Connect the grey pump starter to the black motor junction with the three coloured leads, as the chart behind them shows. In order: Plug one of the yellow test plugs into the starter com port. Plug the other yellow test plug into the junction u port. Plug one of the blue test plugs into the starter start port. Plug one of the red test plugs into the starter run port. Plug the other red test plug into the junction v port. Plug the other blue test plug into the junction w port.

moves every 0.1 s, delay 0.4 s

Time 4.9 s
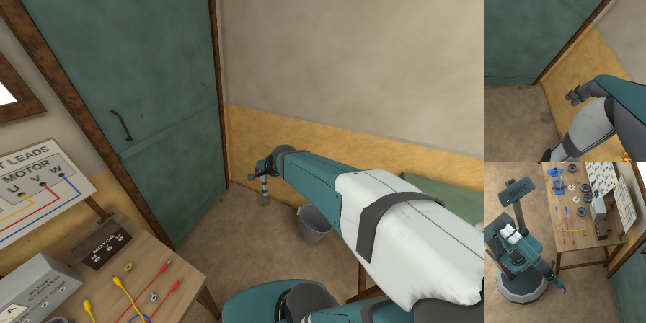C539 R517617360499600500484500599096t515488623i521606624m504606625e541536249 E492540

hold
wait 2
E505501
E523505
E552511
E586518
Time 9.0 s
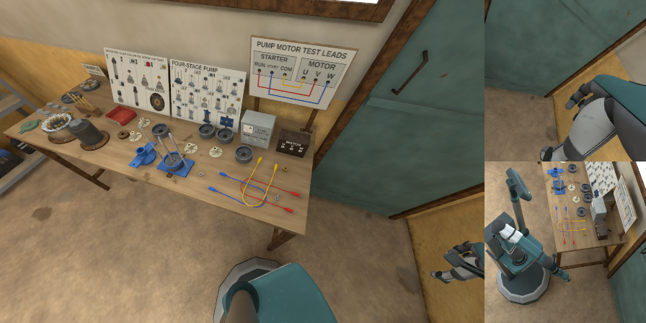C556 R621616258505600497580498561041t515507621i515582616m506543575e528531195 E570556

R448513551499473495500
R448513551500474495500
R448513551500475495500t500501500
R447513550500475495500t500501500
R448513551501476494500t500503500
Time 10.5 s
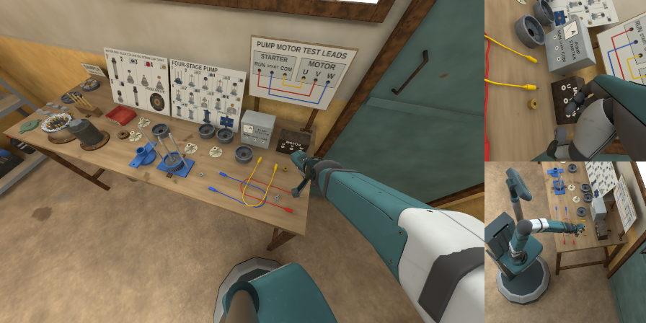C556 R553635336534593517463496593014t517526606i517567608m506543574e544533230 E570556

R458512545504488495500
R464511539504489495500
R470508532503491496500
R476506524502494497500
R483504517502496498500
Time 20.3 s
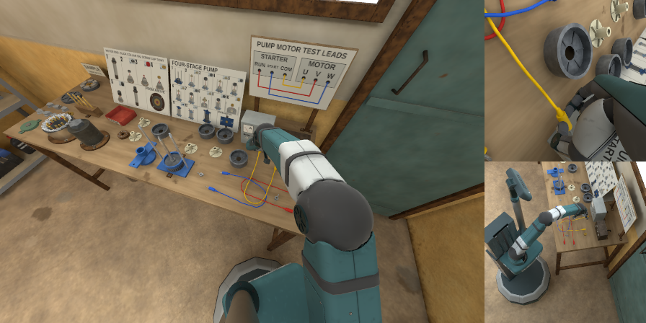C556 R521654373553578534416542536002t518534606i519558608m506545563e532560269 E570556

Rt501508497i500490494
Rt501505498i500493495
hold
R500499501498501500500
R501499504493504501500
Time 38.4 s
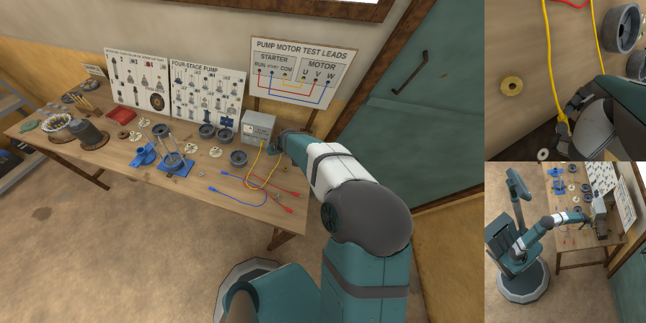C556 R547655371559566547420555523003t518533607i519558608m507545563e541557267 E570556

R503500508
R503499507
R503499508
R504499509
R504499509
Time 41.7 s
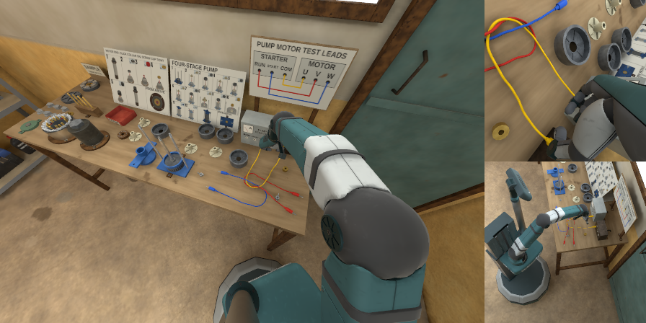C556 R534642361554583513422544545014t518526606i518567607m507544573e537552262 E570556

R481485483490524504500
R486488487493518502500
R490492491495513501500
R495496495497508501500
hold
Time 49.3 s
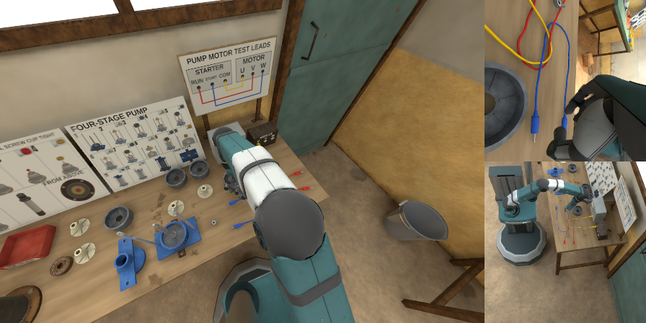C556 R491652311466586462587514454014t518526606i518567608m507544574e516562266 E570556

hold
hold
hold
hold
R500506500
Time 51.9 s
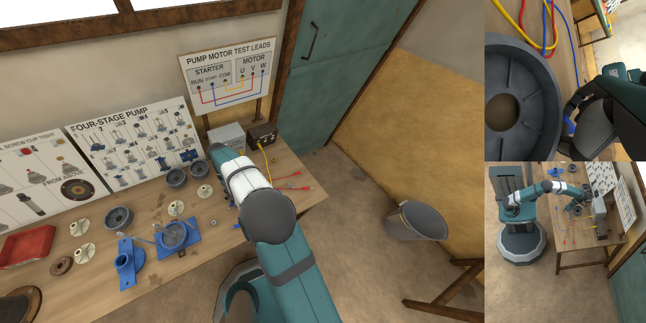C556 R489666308476590464583500444001t517534606i519557607m507544569e510573271 E570556

R500499500m500500497
hold
hold
hold
R503492500499495506500
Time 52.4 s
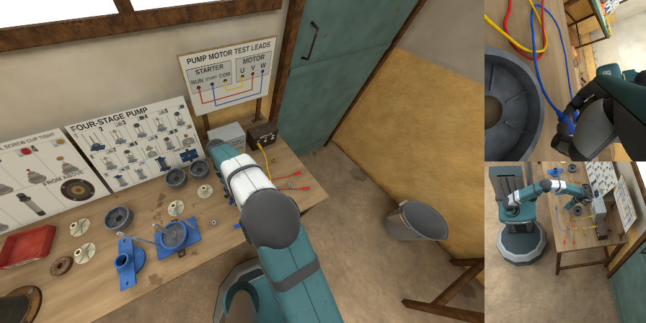C556 R489661308476590464583500444001t517534606i518557607m507544565e511570269 E570556

R506483501499490513500
R510474501499484519500
R513471502499478524500
R515472504500473528500
R515476505501468530500
R514480506502465529500
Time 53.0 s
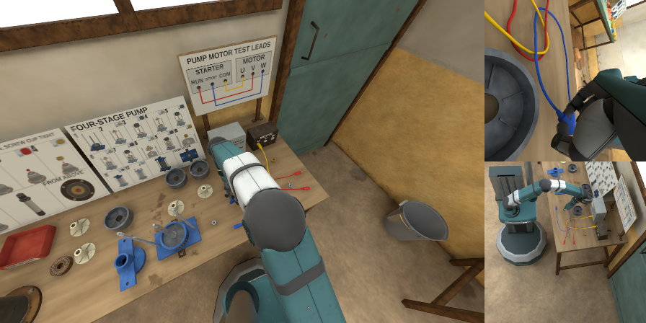C556 R490658308471587461586507450001t517534606i518557607m507544563e513567268 E570556

R514484506502464527500
R513487507503463525500
R511489508505461523500
R509491508506460521500
R507493508506459519500
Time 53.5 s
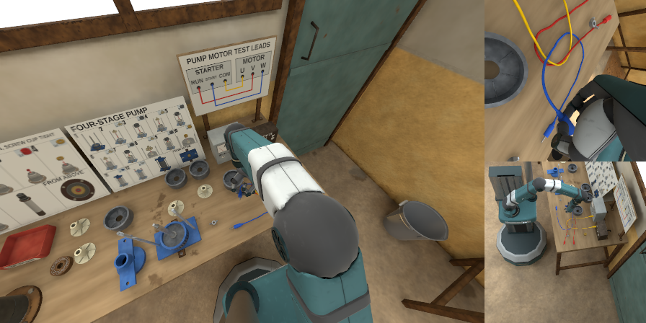C556 R497644310457569442586550495001t517534606i518557607m507544563e522555262 E570556

R506494508507459517500
R505494508508458516500
R504496508508457514500
R503497508508457512500
R502498509509457510500
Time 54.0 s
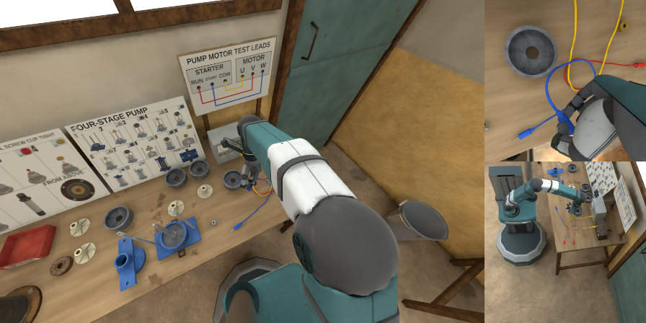C556 R503638313479560423543577548001t517534606i518557607m507544563e527551259 E570556

R500498509509456508500
R498499509508456507500
R497500510508456505500
R496501512509456504500
R495502513509455503500
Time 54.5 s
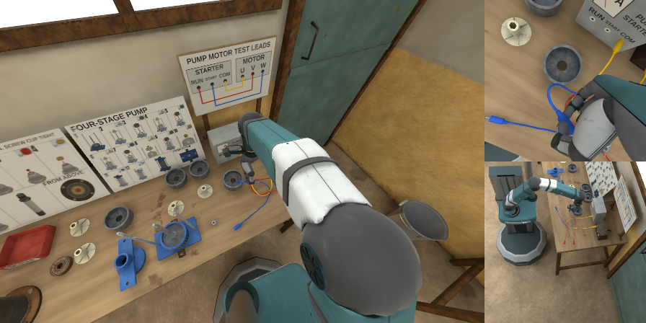C556 R507637318522570432478571567001t518534606i518557607m507544563e528548255 E570556

R493503515508455501500
R491504516508455500500
R490507519508455499500
R490509522507456498500
R487513529505459497500
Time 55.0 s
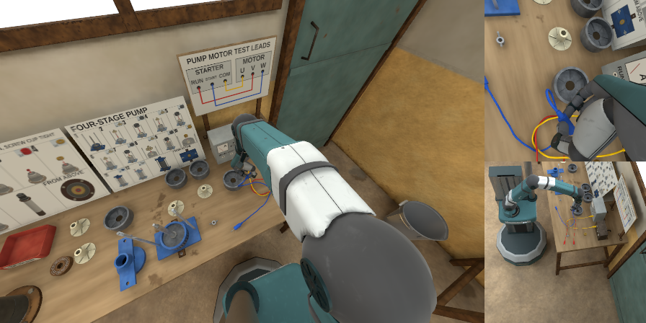C556 R506637326553581476428559537001t518534606i518557607m507544563e527546253 E570556

R484517534504463496500
R483521535501472497500
R485522532499481497500
R489523526499489498500
R492523518
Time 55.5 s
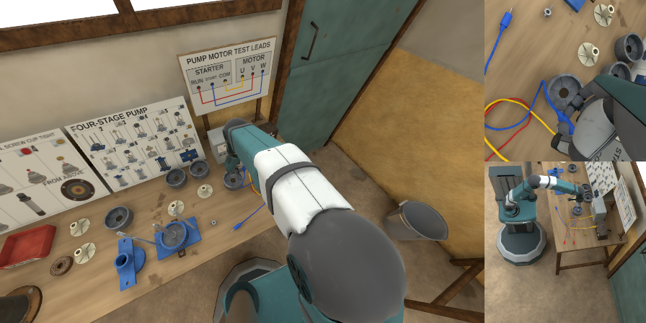C556 R501641339553579530422559481001t518534606i518557607m507544563e523549255 E570556

R495518512
R496512509501499500500
R498506505
R499502501
hold
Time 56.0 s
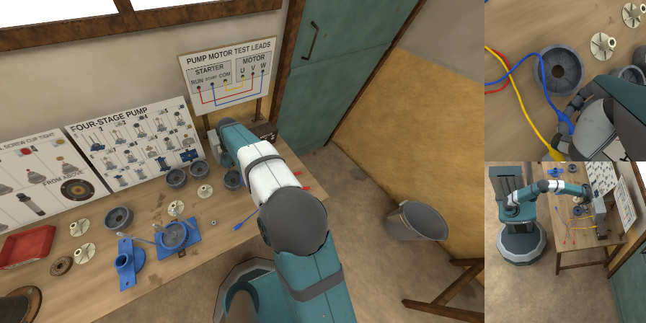C556 R493653354545577545434562458001t518534606i518557607m507544563e517564268 E570556

hold
hold
hold
hold
R499500501
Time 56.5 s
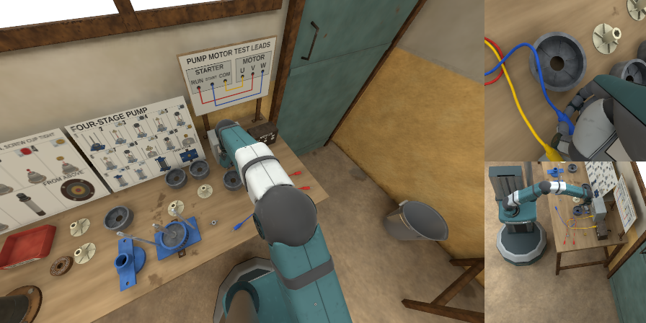C556 R492656357544577546434562458001t518534606i518557607m507544563e516568270 E570556

R497500503
R496500504
R497500505
R498500505
R498500504
R498500503
R498500504
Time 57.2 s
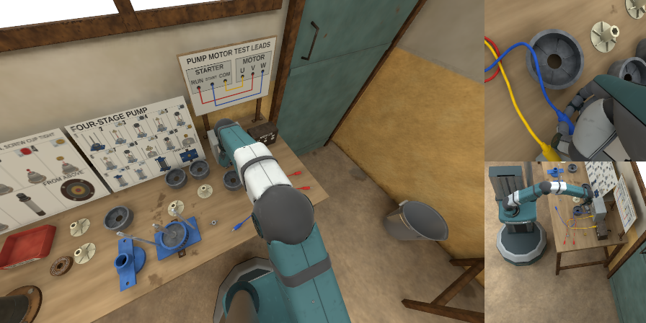C556 R491656358544577546434562458001t518534606i518557607m507544563e516569271 E570556

hold
R499499502
hold
hold
R499499503
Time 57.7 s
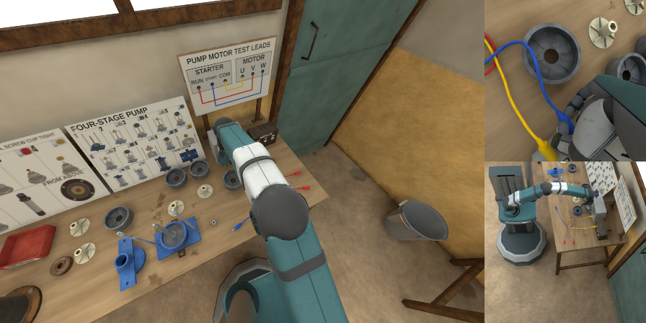C556 R490657360544577546434562458001t518534606i518557607m507544563e515572272 E570556

R498499505t504518490i504483489m500501499
R497499507t503519489i504482488
R497499507500500500500t503520488i504481487
R497498506
R497498507
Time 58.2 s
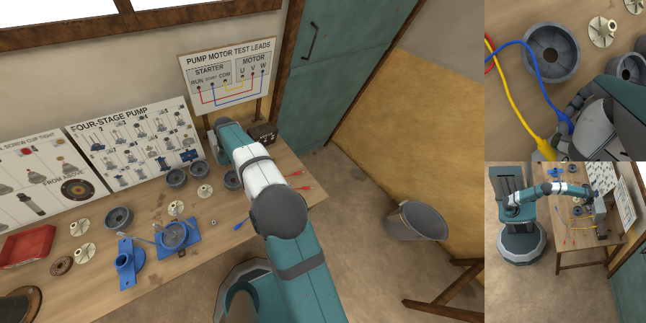C556 R490657361544577546434562458001t518534606i518557607m507544563e515572273 E570556

R497498507
R497498507
hold
hold
hold
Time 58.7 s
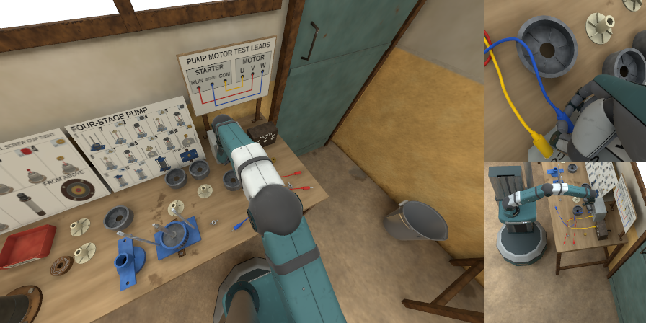C556 R489657363544577545435562457001t520535606i519557608m507545562e514576275 E570556

hold
R500499500
R501499498
R501499498
R501499498
hold
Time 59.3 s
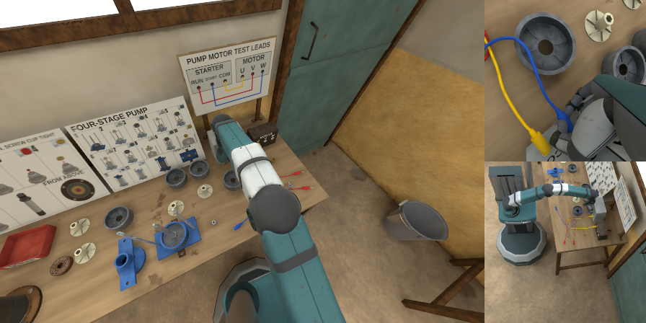C556 R488656364544577546435562457001t520535606i519557608m507545562e514577275 E570556

hold
R500499499t502515492i503484490
R500499500t501505497i501494497
Rt500499500i500501500
Rt500496501i500503500
Rt500495501i500504500
R500499499
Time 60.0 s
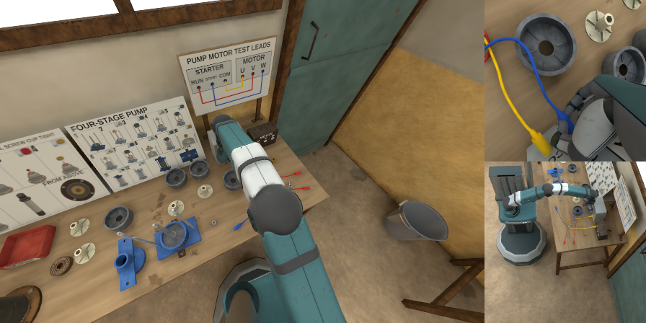C556 R489656363544577546434562458001t519535606i519557608m507545562e514576274 E570556

R501493492t500499499
R504485484502502501500i499502499m500499504
R515479476504507502500t499501500m500499506
R528478470505513504500t499496500i499505500m500500506
R540479466507519505500m500500506
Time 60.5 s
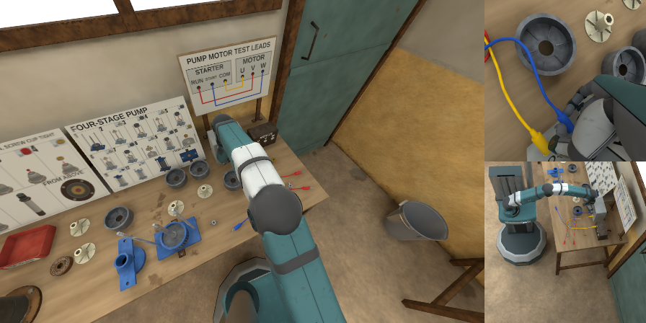C556 R488656363544577546434562458008t519530607i519562608m507545562e514576274 E570556

R549481466508524507500t499497500m499500505
R555487468510528509500m499499505
R558493471511532510500
R560497474511534511500
R562498476512535512500
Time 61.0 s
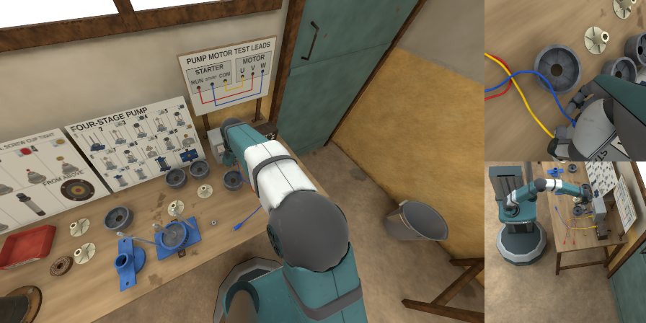C556 R499647351547576544425561475013t518528606i518566608m507544569e522555261 E570556

R564500477513535513500
R564502478514536513500
R561509483515535514500
R557517489515533513500
R548524496513527511500
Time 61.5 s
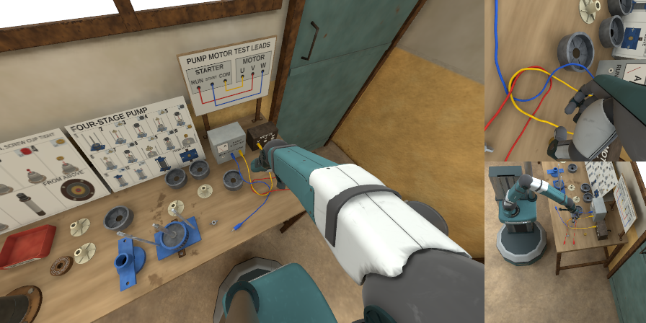C556 R529643336554578530417545533013t517527606i518567608m506543574e537538241 E570556

R537527501511520509500
R526524504508514506500
R519518504506510504500
R511510502
hold
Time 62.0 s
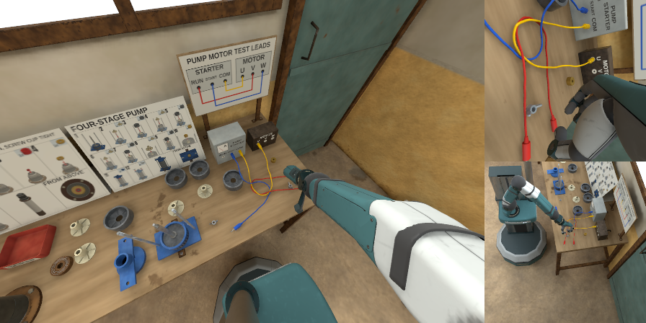C556 R557649329548585520445512583013t517527606i518567608m506543574e545535235 E570556

R501500500500500500500
R500500500
hold
R501501500
R505505499500501500500
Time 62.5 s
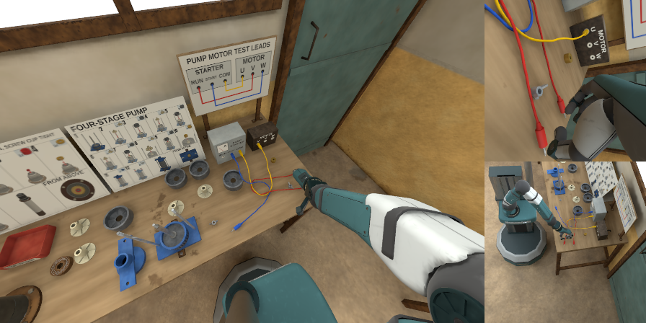C556 R565657330545587521458500591013t517527606i518567608m506543574e549538242 E570556

R510510498500502500500
R513516497500503500500
R513519497500503500500
R509518498
R505514499t500505500i500495500
R503508499
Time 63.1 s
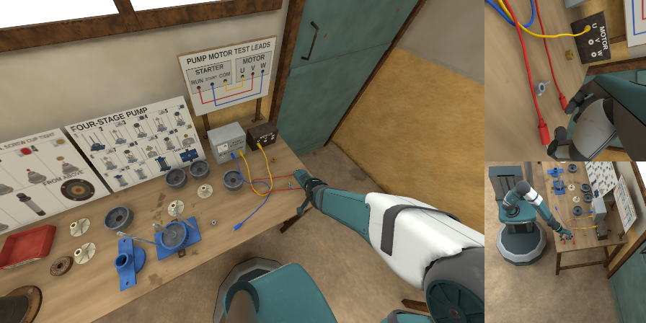C556 R567659330546587520459500591013t517527606i518567608m506543574e549539244 E570556

R501504500i500495500
Ri501495500
R500500500500500500500i501495500
Rt501502500i501495500
Rt500503500i500495500
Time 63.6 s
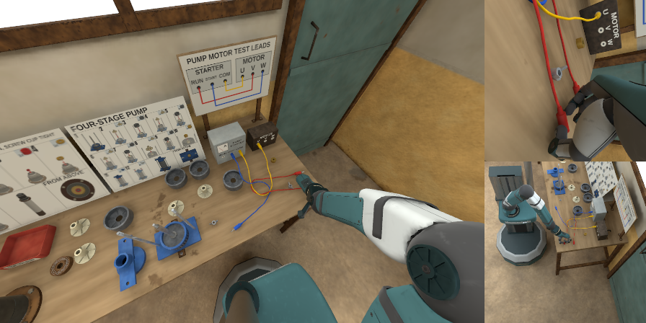C556 R571667329546587518462501593009t517530606i518564608m506543574e552543250 E570556

Rt500501499i500497499
Rt501507495i502492495m500500498
Rt502514492i503487491m501500497
R501500499t502511494i502491494m501500497
R502497496500501500500t500506497i500495498m500500497
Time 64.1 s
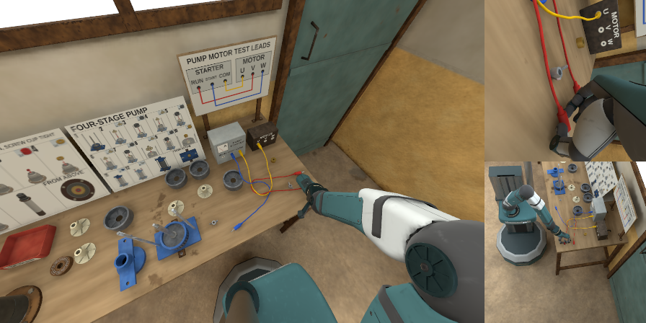C556 R571667329546587519462500593003t518532607i518559608m506543574e552543250 E570556

R503493493t500505497m500500497
R504488491501501500500m500500497
R505485489500502500500m500500497
R505485490
R504488493500501500500i501495497m500500497
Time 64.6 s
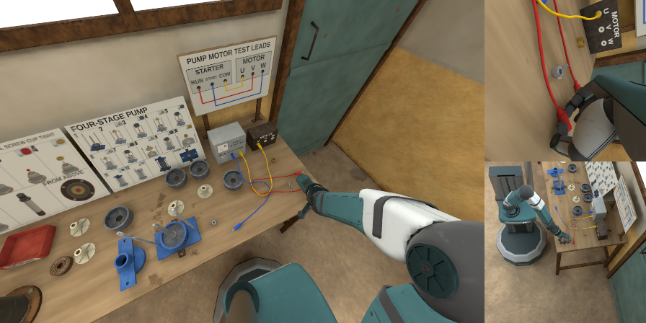C556 R571667328546587518463501593002t518533606i519557607m507543571e552543249 E570556

R502494497
hold
R501500500m500501498
hold
hold
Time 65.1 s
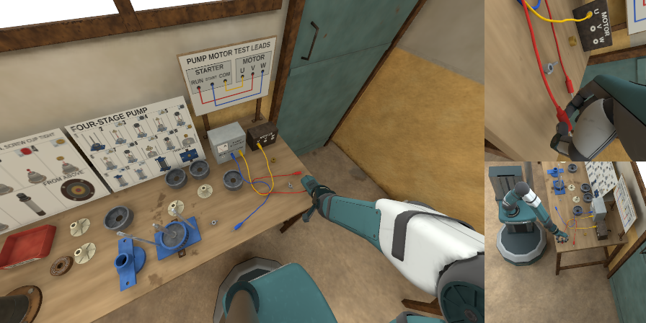C556 R573660324547587518465500594002t518534606i518558607m506543566e551538242 E570556

hold
R494491500499497499500
R488482500497493497500
R479471499495489495500
R472464500494485494500
R462461502492480492500t500505497i501494497m500501499
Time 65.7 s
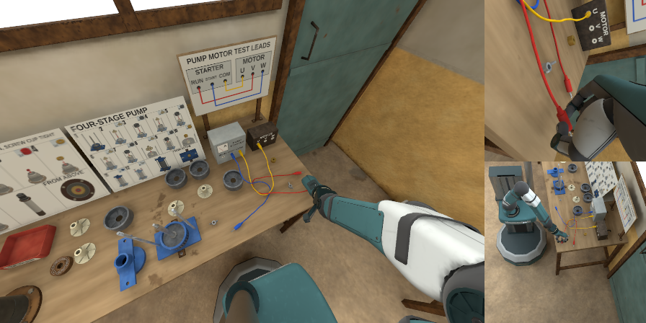C556 R574660323547587517465500594002t518534606i518558607m506544563e551538241 E570556

R454463503491476490500t500507496i501492496
R446468506490472489500t501509495i502491495
R442474508490470488500t501510494i502489494
R440479510491469488500t501512493i502488493
R439483512491468488500t501513492i503487492
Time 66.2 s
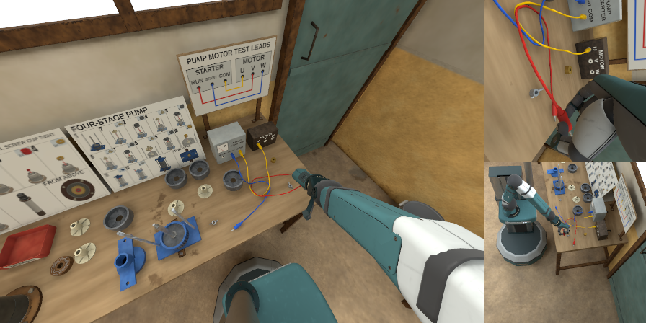C556 R560643324552583522442515580002t518534606i518558607m506545563e546533229 E570556

R438490515492468488500
R438497518492469488500t501516491i503485492
R438505521493470489500
R439509522494471489500
R441511523494472490500
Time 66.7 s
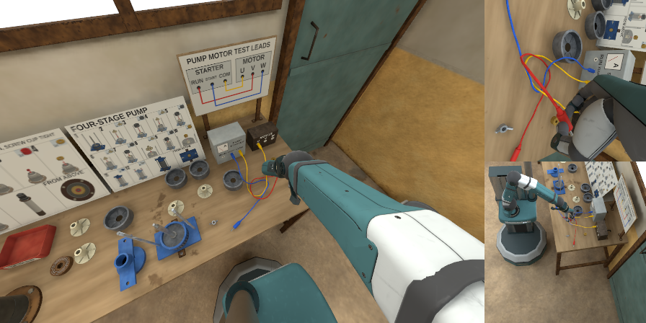C556 R532631329553575538416541536002t518534606i518558607m506545562e540532226 E570556

R443513523494473490500
R449519522495475491500
R457526520496478493500
R470532515497484495500
R481534512498489497500
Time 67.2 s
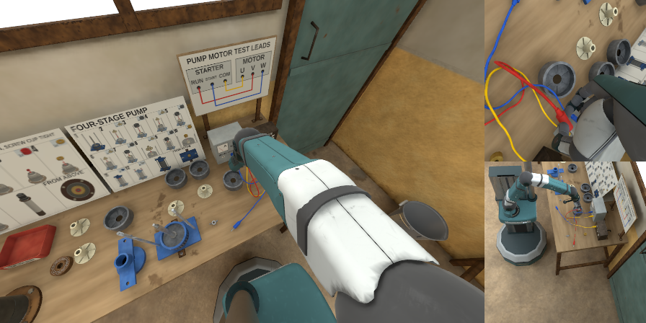C556 R501634341543571555421559486002t516534606i519558608m506545562e529539242 E570556

R489531510499494498500
R492526509500496499500
R494519508
R495512507500499500500t503512493i502488493
R497506503500499500500t502508496i501492496m500500499
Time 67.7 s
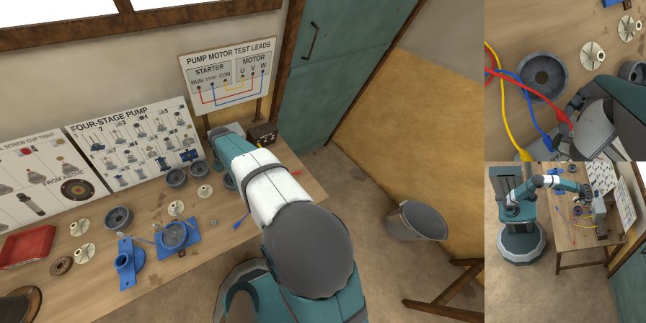C556 R484648350533571562436565459002t516534606i519558608m506545562e518553258 E570556

R499502501t502507496i501493496
hold
Rm500500501
hold
R500500501
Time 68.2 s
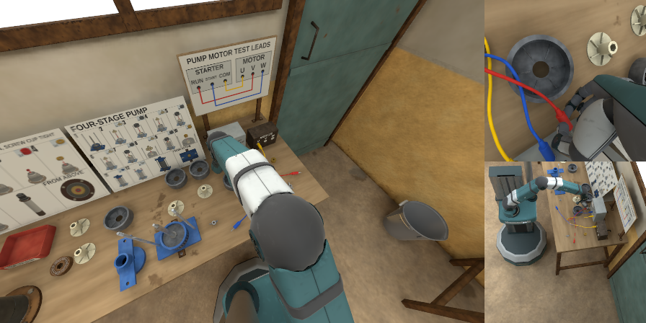C556 R482656353532571563438566457002t517534606i519558608m506545562e514560263 E570556

R499499502
R499499503
R499498504
R499499504
R499499505
R498500504
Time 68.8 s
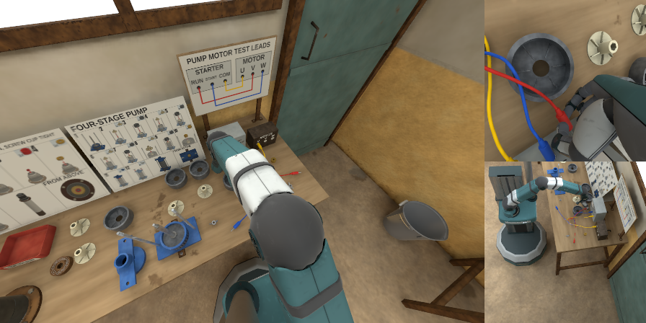C556 R482656354532571563438566457002t517534606i519558608m506545563e514560264 E570556

R498500504
R497500503500503501500
R496500503501509503500
R496500502501510504500
R498500501501506503500
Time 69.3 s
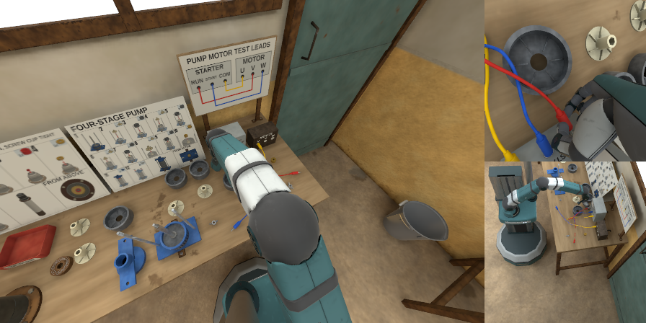C556 R481656356532571563438566457002t517534606i519558608m506545563e514562265 E570556

Rt502508496i501491496
Rt502510495i501489495
Rt502512494i501488494
R499499501t503517490i503483489
R498500504t504520488i505481487
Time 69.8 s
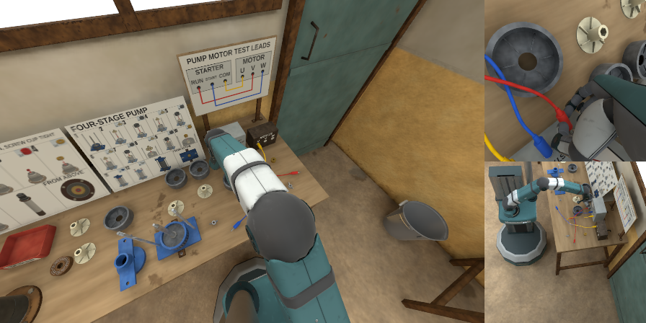C556 R480656357536572560431564465002t517534606i519558608m506545563e513563266 E570556

R498500506
R497500507
R497499507
R497498507
R497498508
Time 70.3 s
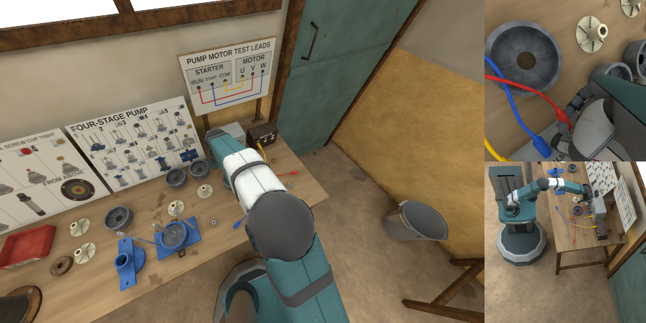C556 R479656358536572560431564465002t518534606i518557608m506545563e513564266 E570556

R497498508
R497498507
hold
Rt500519489i505480486
hold
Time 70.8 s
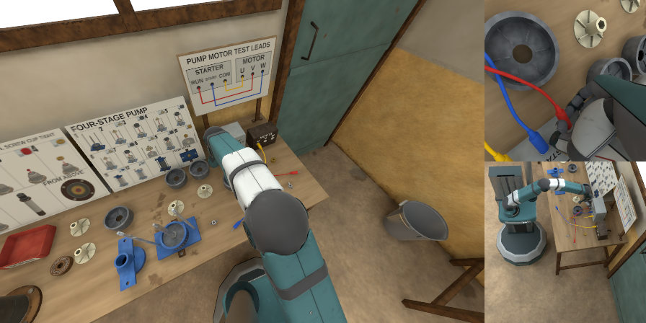C556 R478656360536572559431564465001t520535606i518558608m506545563e512566268 E570556

hold
R500499501
R502499497
R502499497
hold
hold
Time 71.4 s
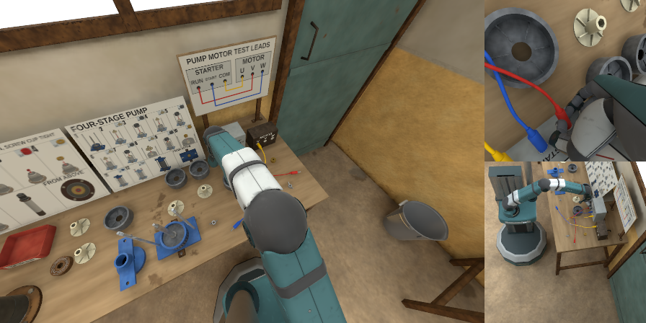C556 R478656361536572560432564464001t521535606i518558608m506545563e512567268 E570556

R500499498500500500500t500510495i502489494
R500499499t501500500i500499500
Rt500498500i500502500
Rt500496500i499504499
Rt500496500i500504499
Rt500497501
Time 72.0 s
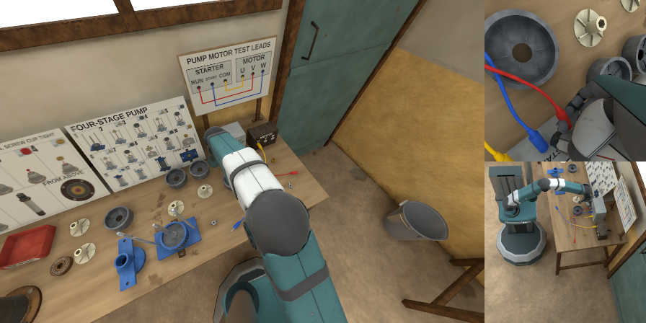C556 R478656360536572560431564465001t519535606i518558609m506545563e512566267 E570556

R501500498501499500500t499500500i500502500m500499504
R502501496503498501500m500499506
R503500495504498501500m500500506
R503500496504499501500m500500506
R502500498i500500499m500499505
